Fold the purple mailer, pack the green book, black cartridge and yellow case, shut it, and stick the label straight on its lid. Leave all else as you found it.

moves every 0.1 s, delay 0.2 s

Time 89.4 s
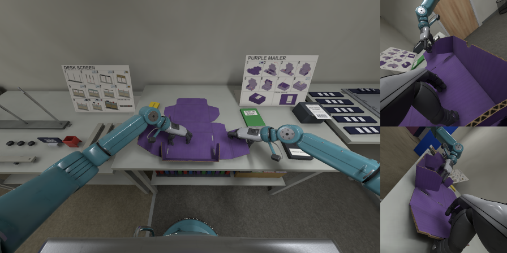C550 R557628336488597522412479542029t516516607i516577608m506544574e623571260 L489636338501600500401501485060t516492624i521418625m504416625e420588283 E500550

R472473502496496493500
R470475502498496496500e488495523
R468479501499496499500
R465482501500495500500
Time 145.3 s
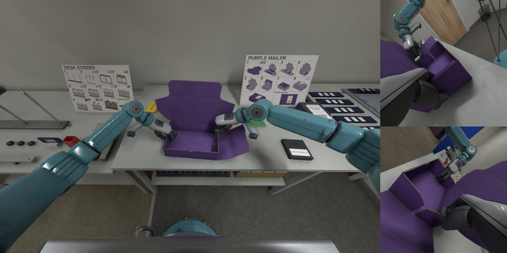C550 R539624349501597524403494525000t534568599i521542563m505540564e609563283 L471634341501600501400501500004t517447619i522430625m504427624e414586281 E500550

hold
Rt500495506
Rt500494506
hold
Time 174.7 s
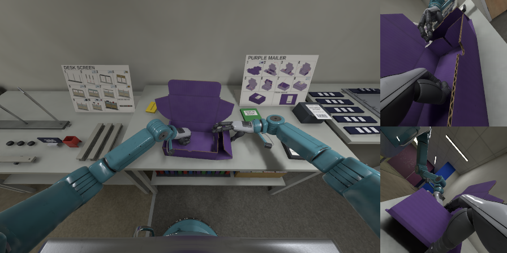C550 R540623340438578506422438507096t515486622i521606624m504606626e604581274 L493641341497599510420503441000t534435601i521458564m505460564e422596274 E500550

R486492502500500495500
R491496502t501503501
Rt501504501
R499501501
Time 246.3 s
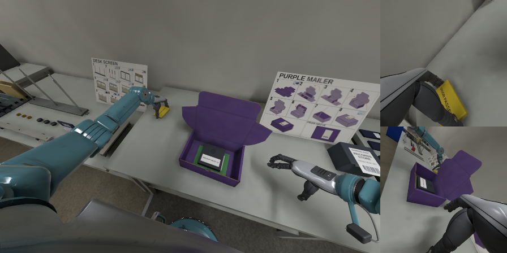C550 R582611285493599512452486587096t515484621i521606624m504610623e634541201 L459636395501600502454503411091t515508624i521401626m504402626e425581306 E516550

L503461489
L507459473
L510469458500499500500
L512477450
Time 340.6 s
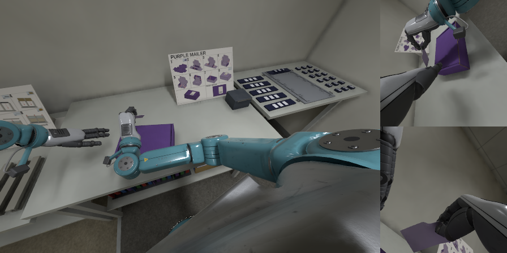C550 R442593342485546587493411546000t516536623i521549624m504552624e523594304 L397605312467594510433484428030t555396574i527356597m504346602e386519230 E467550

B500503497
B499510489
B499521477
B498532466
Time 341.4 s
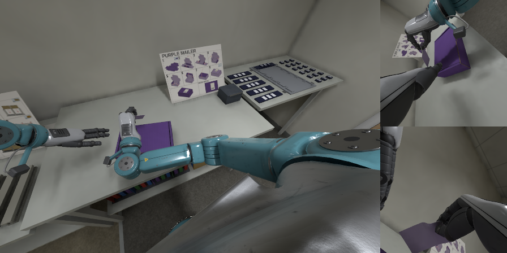C550 R442593342485546587493411546000t516536623i521548625m504552624e523594304 L397605312467594509433484428030t555396574i527356597m504346602e386519230 E467550

B499565430
B499567428
B499566429
B499563432
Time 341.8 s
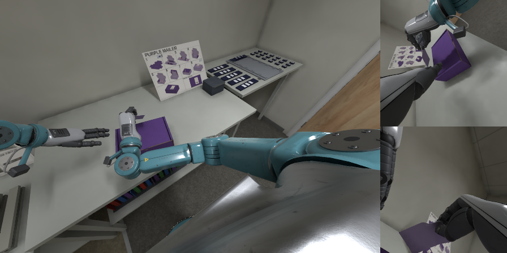C550 R442593342485546587493411546000t516536623i521548625m504552624e523594304 L397605312467594509433484428030t555396574i527356597m504346602e386519230 E467550

B499558437
B499552443
B499544451
B499535462
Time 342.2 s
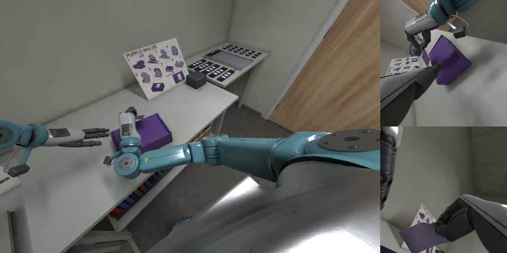C550 R442593342485546587493411546000t516536623i521548625m504552624e524594304 L397605312467594510433484428030t555396574i527356597m504346602e386519231 E467550

B499525473
B499514484
hold
hold
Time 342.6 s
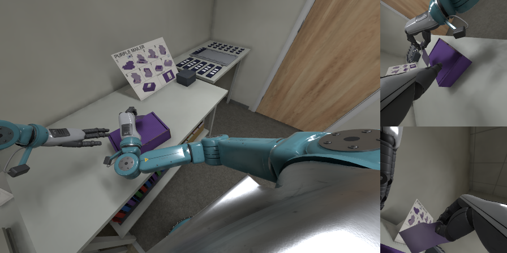C550 R443593342485546587492411546000t516536623i521548625m504552624e524594304 L397605312467594510433484428030t555396574i527356597m504346602e387519231 E467550

hold
hold
hold
hold
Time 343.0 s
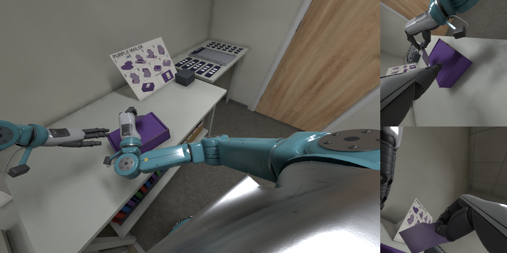C550 R442593342485546587493411546000t516536623i521548625m504552624e524594304 L397605312467594510433484428030t555396574i527356597m504346602e386519230 E467550

R497503496
R494506492500499500500
R492508489t500499500i500501500
R493508490m500501500
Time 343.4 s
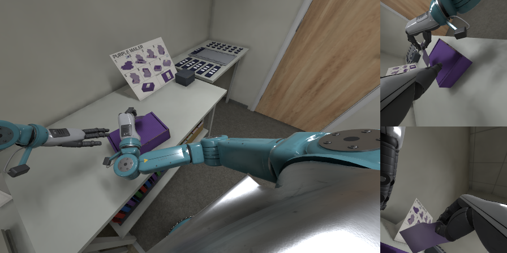C550 R441594341485547587492411546000t516536623i521548625m504552624e522594303 L397605312467594510433484428030t555396574i527356597m504346602e386519230 E467550

R495509491500499500500t500498500i500503500m500503500
R498511493t500497500i500503500m500504500
R501512494t500495500i500504500m500504500
R503513495m500503500
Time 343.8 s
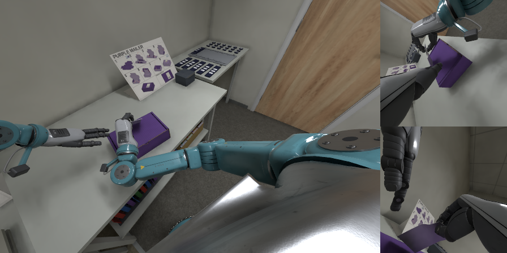C550 R439598337484546587492411546003t515534623i521550624m504555624e521595300 L397605312467594510433484428030t555396574i527356597m504346602e386519230 E467550

R504514495t500496500
R505514495
R505513494
R505512494
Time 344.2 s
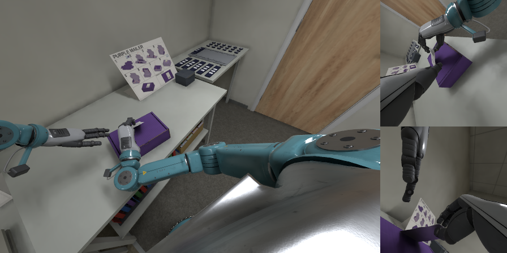C550 R441603335484546587492411546011t515529623i521553624m504557624e522597297 L397605312467594510433484428030t555396574i527356597m504346602e386519230 E467550

R505513495
R505513496t501501500
R503508497
R501503499
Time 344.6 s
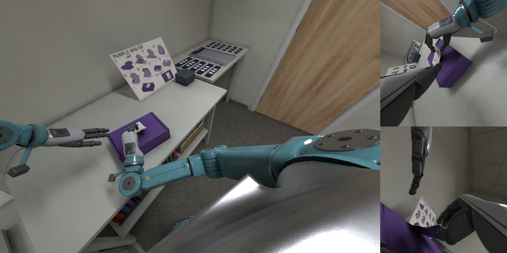C550 R443609333484546587492411546011t515529623i521553624m504557624e524599295 L397605312467594510433484428030t555396574i527356597m504346602e386519230 E467550

Rt500501500
hold
hold
L509503510e504505510
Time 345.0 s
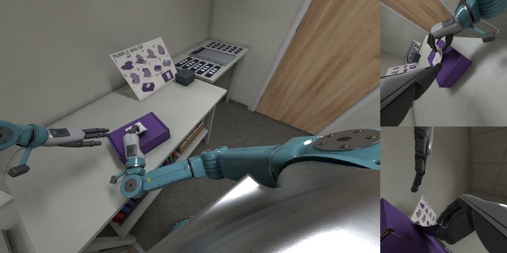C550 R443609332484546587492411546010t516530623i521553624m504557624e524600295 L397605312467594510433484428030t555396574i527356597m504346602e386519230 E467550

Re498498503 L518505520500499500500e508509520
L523507526
Rt499501500 L522506526500499500500
L522507525
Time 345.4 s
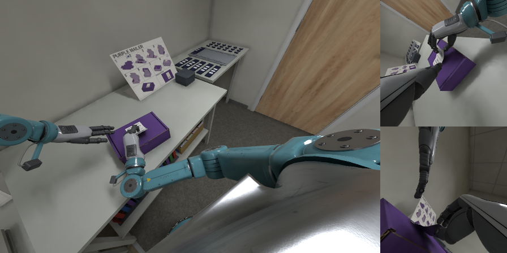C550 R443609332484546587492411546010t516530623i521553624m504557624e524599296 L403607318467594509434484427030t555396574i527356597m504346602e389521237 E467550

L522507525500499500500
L522507525
L521507524
L513509515
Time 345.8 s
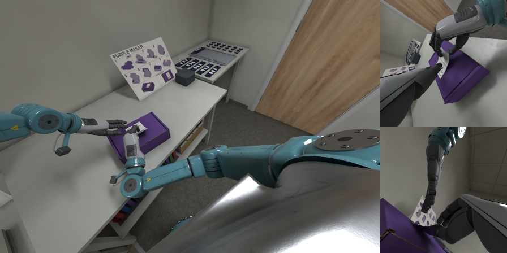C550 R443609332484546587492411546009t515531623i521553624m504557624e524599296 L412610328467594508435483426030t555396574i527356597m504346602e397525248 E467550

L505512505
L501513499
Rt500499500 L500513498
Rt500499501 L500510499
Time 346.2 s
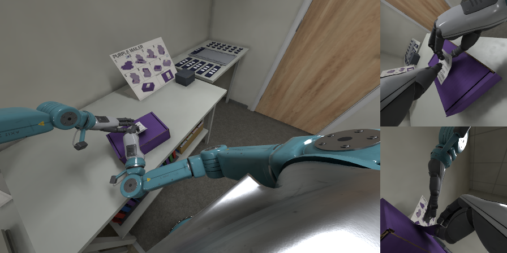C550 R443609332484546587492411546009t515531623i521553624m504557624e524599296 L416614332467594508435483426030t555396574i527356597m504346602e400528252 E467550

L499508499
L499507499500499500500
Rt501500500 L499508499
L499508499
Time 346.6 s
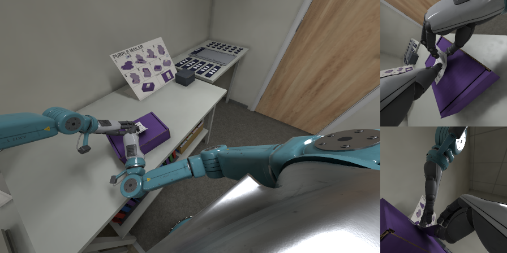C550 R443609332484546587492411546010t515530624i521553624m504557624e524599296 L415618332467594508435483426030t555396574i527356597m504346602e401530252 E467550

L499508498
Rt500501499 L499509498i500501501m500501501
Rt500501499 L499510498t502501500
Lm501502503
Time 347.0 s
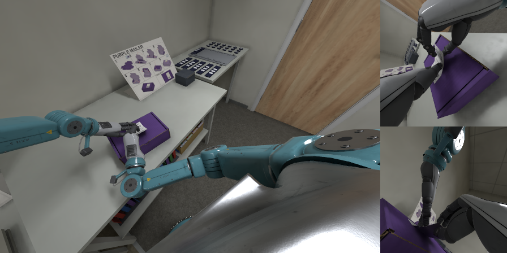C550 R443609333484546587492411546011t516529624i521553624m504557624e524599296 L415620332468594510435485425031t555396574i526355595m504345600e400532252 E467550

Rt500502499 Lt503501501i501503503m501503504
Rt500503499 Lt503501501i501503504
Li501504504m501502502
Lt498500500i501504504m501503503
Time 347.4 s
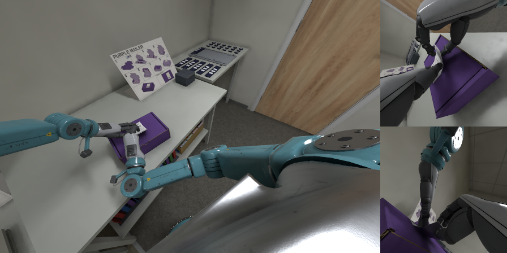C550 R443610333484546587492411546011t516529624i521553624m504557624e523599296 L415620332469594511435487425032t557397574i526355595m504345600e399532252 E467550

Rt500503499 Lt499500500i501504505m502503504
Rt500503499 Lt498499500m502505505
Lt499499500
Rt499500501i500506501m500503501 Lt499500500i502505505m502504504
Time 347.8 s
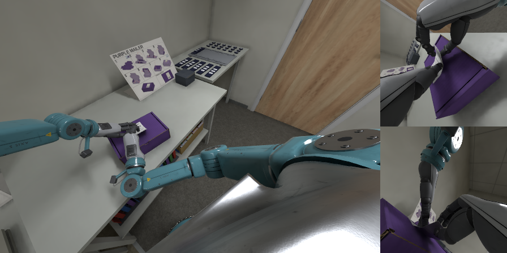C550 R443609332484546587492411546009t516531623i521553624m504557624e523599296 L415620332469594511435487425031t556396574i526355595m504345600e399532252 E467550

R501501499499500500500i500507501 Lt499500500i502504505m502505505
R504502496497500499500t499501502i500507501m500503501 Lt501500500i502505505
R507502494496500499500t500501501m500502500 Lt501500500m502505506
R508501493496500499500 Li502504504m502505506
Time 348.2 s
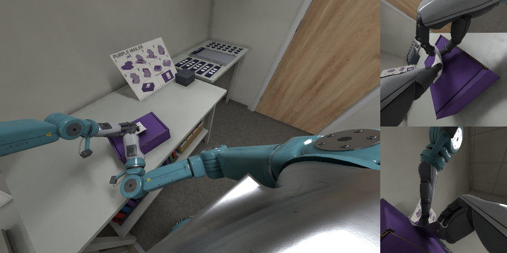C550 R443610331484548586492412547013t515531624i521559625m504560625e524600296 L415620332469594511435488425030t555396574i526356596m504346601e399532252 E467550

R508500493495500499500 Li502505505m502505506
R507498493493500499500 Lt501500500
R507496493493500499500
R507495493493500498500 Lt499500500
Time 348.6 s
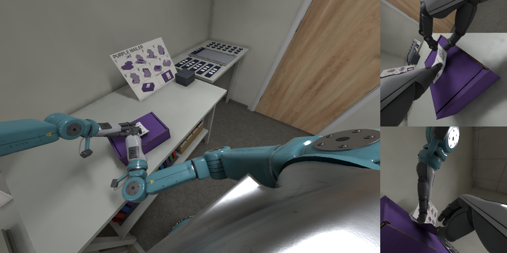C550 R447610328484555582490416554014t515532625i521561626m504561625e527601296 L415620332469594512435488425030t556396574i527356596m504346601e399532252 E467550

R506497494494500498500 Lt497499500i502505506
hold
Lt496499500
Lt501500500i502505505m502505506
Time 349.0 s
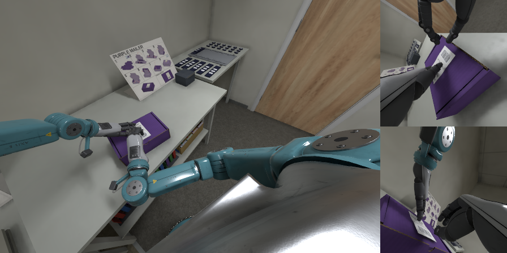C550 R449608325485561578489421560014t515532625i521561626m504561625e529602295 L415620332469594512435488425029t555396574i527356597m504346602e399532252 E467550

hold
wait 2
R499501501 Lm502504505
R499501502500501500500
Lm502505505
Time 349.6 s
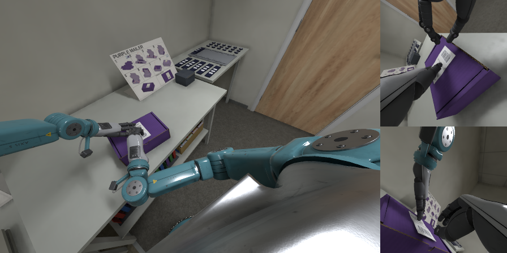C550 R449609326485561578489421560014t515532625i521561626m504561625e529602295 L415620332469594512435488425030t556396574i527357597m504346602e399532252 E467550

Lm502508508
hold
Lm502505504
Li501504505m502504503
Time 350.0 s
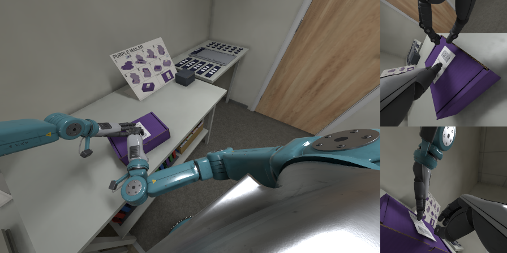C550 R449609326486561578489421560014t515532625i521561626m504561625e529602295 L415620332469594512435488425029t556396574i527357597m504347603e399532252 E467550

L498508497e500509500
Lm502505505e495518496
Le493524494
Li502503504e495525495
Lm502506506e496527494
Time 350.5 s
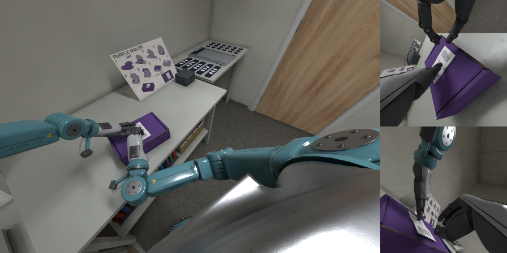C550 R449609326486561578489421560014t515532625i521561626m504561625e529602295 L415620332469594512435488425029t556396574i526356597m504347601e396538249 E467550

Le498528494
Li502504504e500529494
Li502504504e502529495
Le504530496
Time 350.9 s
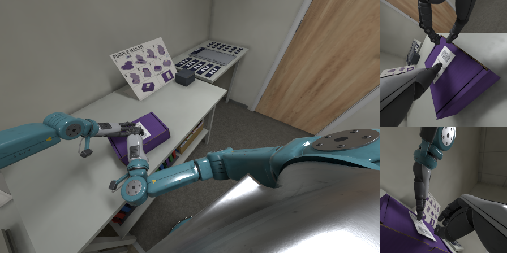C550 R449609326486561578489421560014t515532625i521561626m504561625e529602295 L415620332469594511435488425029t556396574i526356597m504347602e394549245 E467550

Li502503503e507530496
Li502504503e509529497
Li502504504m502505506e511529498
Le513529499
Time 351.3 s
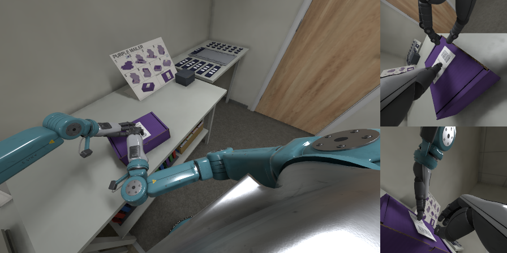C550 R449609326486561578489421560014t515532625i521561626m504561625e529602295 L416620332469594512435488425029t556396574i527356597m504348602e395561242 E467550

Li502505505e515528500
Li502504504m503505506e518527501
Lm503504506e520526502
Li502505505m503504505e522525503
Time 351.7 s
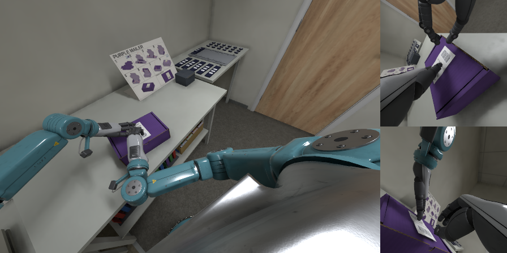C550 R449609326486561578489421560014t515532625i521561626m504561625e529602295 L416620332469594512435488425029t556396574i527357597m504347602e400572240 E467550

Li502504504e524523504
R502499502498499500500t500497500i500503500m500503500 Lm502505506e523519505
R510493508494496499500t500491500i500509500m500509500 L499507497
R518487514491493497500t500487500i500513500m500513500 Li502504505
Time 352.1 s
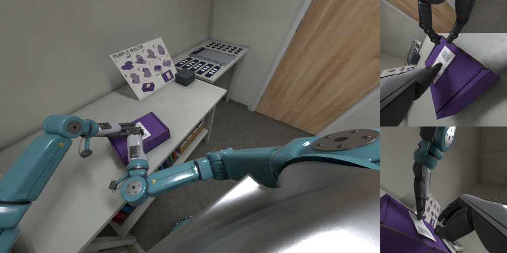C550 R449609326486561578489421560014t515532625i521561626m504561625e529602295 L415620332469594512435488425029t556396574i527357597m505347603e408582240 E467550

R521483517490492497500e530494524 L500506497m503508508
R521483516489492497500e528492523 L500506497m503504504
R521483516489492497500e527491521 L500506496496500503500m503507507
R522485515490491496500e530490519 L501506495i502503503m503504504
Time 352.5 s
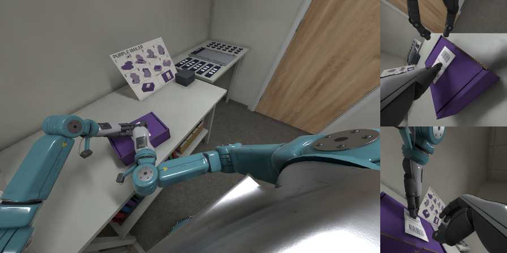C550 R456603331481571568481429568038t515520625i521573626m504574625e540600304 L416620332469594512435488425028t556396574i527358598m504348604e409583240 E467550

R523490511492488495500e536488519 L504506492m503502502
R525496506493485494500e543485518 L506506490i502502503
R527499504494484493500 L508506488
R527500504494483493500 L508505489i503502502
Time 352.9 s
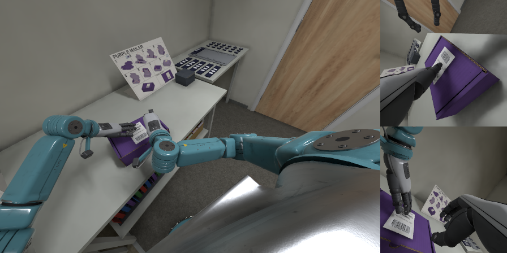C550 R465599335477581554465441573040t515519625i521574626m504575625e555595312 L417620330468594511436487424028t556396574i526358598m504347603e409584239 E467550

R526500504494483493500 L508505489i504506506
R526501504493483492500 L509505489i504506506m504502502
R525503505493483492500 L509505488i506501500
R525505505493483493500 L508506488i507499498m502501501
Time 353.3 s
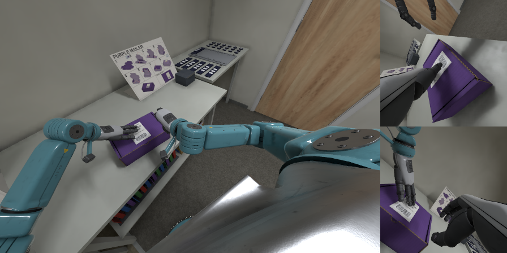C550 R476599336474587541443452566040t515519625i521574626m504575625e575584317 L420620327468594511436487424028t556396574i524359600m505348603e409586236 E467550

R526507504493483493500 L507506488i508498497m501501500
R527509503494483493500 L508506489i507499497m501501500
R527512504494483493500 L508505489i507499497m501501500
R526514504493483493500 L509505489i507500497
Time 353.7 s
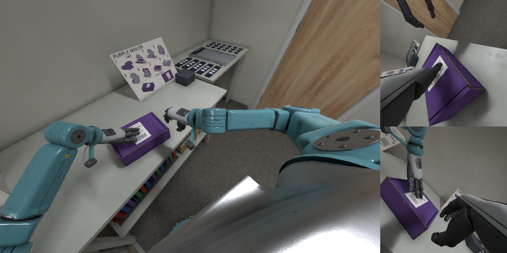C550 R487601337475593526423465553040t515519625i521574626m504575625e593568318 L423620323468594511436487424028t556396574i526359600m506348603e408588233 E467550

R525514504493483492500 L509505489i506500497m500500501
R525515504493483492500 L508504489i505501497m500499500
R525515504493483493500 L508503490i503502499m500500501
R522513503494485494500 L507503491i502501499m501502502
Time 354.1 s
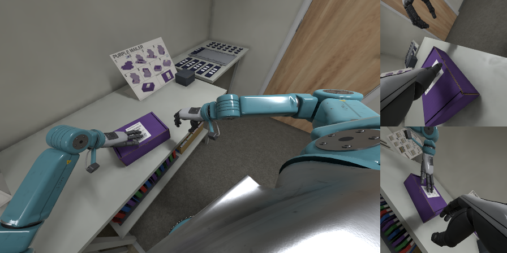C550 R498607338481597512409478535040t515519625i521574626m504575625e602555317 L427620319468594510436486425029t556396574i530357596m505347601e409590231 E467550

R513507501 Li501501501
R504503500498497499500 L501502497m502503503
Li500501502
Li499501502
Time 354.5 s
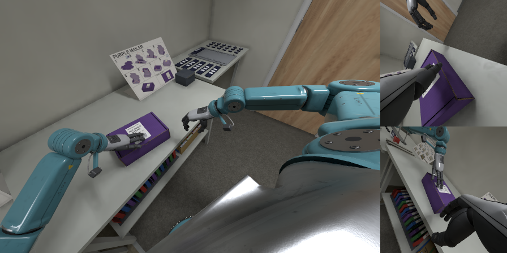C550 R506611339486599503403486521040t515519625i521574626m504575625e604552316 L429620316467594510436485425029t556396574i531357594m503346601e409591230 E467550

Li499501502m503503504
Li498501503
R500500499 Li497501503
Li497501503m504503504
R500500499 Li497502504
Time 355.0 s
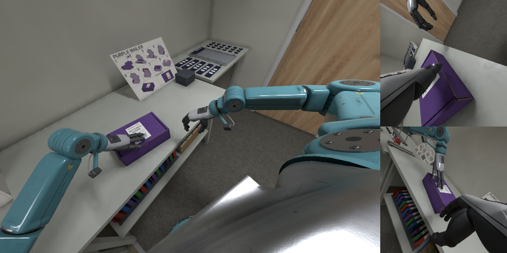C550 R506611339486599503403486521040t515519625i521574626m504575625e604552316 L429620316468594510435486425029t556396574i529357596m503346602e409591230 E467550

Li498502503m504503503
Li498501502m504502502
hold
Lm504502502
L497487497
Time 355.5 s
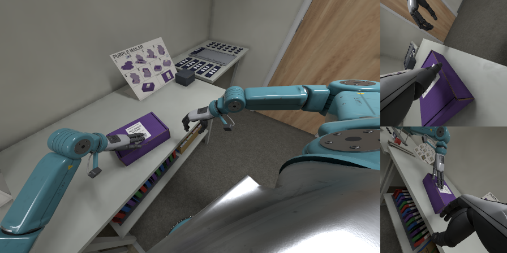C550 R506611338486599503403486521040t515519625i521574626m504575625e604552316 L429620316468594510435486425029t556396574i526357597m504347602e409591230 E467550

L494465494i500502502
L484458485i501500499m500501500
L472470471m497499498
L462483461m497498498
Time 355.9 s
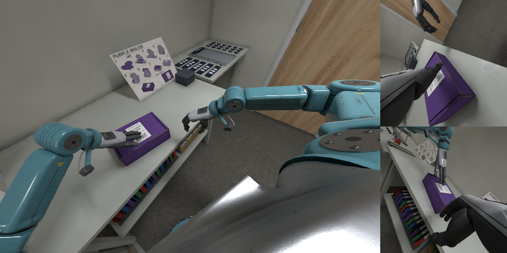C550 R506611338486599503403486521040t515519625i521574626m504575625e604552316 L426609313467594509435484425027t556396574i526358599m508349604e405587230 E467550

L459487459
L459488459
L460489459
L471492470
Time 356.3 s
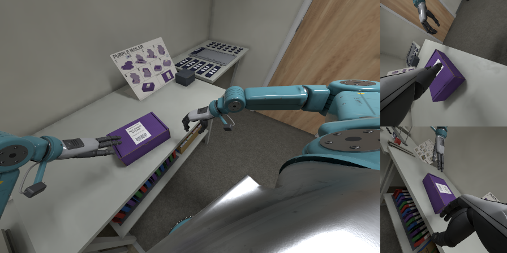C550 R506611338486599503403486521040t515519625i521574626m504575625e604552316 L410603297467594509435484426029t556396574i526357597m505347602e395585215 E467550

L486497487
hold
hold
hold
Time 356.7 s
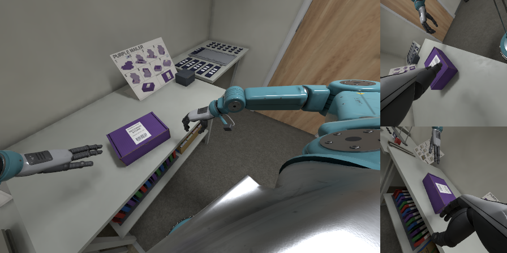C550 R506611338486599503403486521040t515519625i521574626m504575625e604552316 L402601289467594509435484426029t556396574i527357597m505347602e391583207 E467550

hold
hold
hold
hold
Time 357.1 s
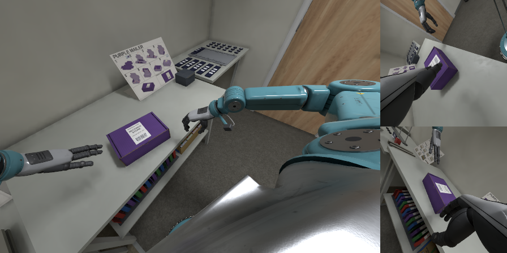C550 R506611338486599503403486521040t515519625i521574626m504575625e604552316 L402601289467594508435484426029t556396574i527357597m505347602e391583207 E467550

hold
hold
hold
hold
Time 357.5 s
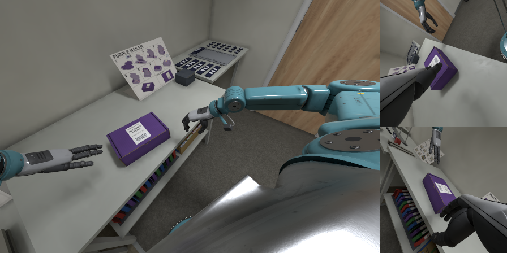C550 R506611338486599503403486521040t515519625i521574626m504575625e604552316 L402601289467594508435484425029t556396574i527357597m505347602e391583207 E467550

hold
hold
hold
hold
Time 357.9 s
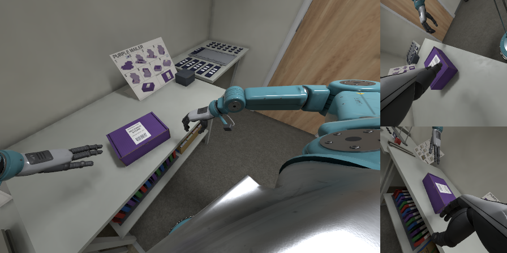C550 R506611338486599503403486521040t515519625i521574626m504575625e604552316 L402601289467594508435484425029t556396574i527357597m505347602e391583207 E467550

done
